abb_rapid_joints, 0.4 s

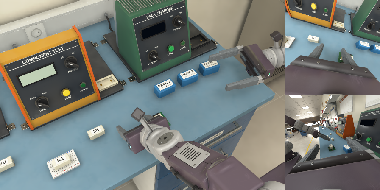R joints 31 29 107 75 99 40, 440 -128 151, 25 97 -7, 97 -25 4, 110. L joints -1 -9 140 102 1 80, 459 177 73, 76 -3 -65, 0 -100 4, 70. Torso joints 427. Camera 48 388 793, 53 -32 -78, -51 -86 0
T_ROB_R: MoveAbsJ [31.4,29.3,106.5,74.8,98.8,40.2], vmax, fine, tool0;
T_ROB_R: g_MoveTo 110.0;
T_ROB_L: MoveAbsJ [-0.7,-9.1,139.8,102.4,1.2,79.9], vmax, fine, tool0;
T_ROB_L: g_MoveTo 69.7;
Set_torso [427.2];

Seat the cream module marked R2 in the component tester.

T_ROB_L: MoveAbsJ [-21.4,-6.8,137.4,100.4,-13.3,96.3], vmax, fine, tool0;
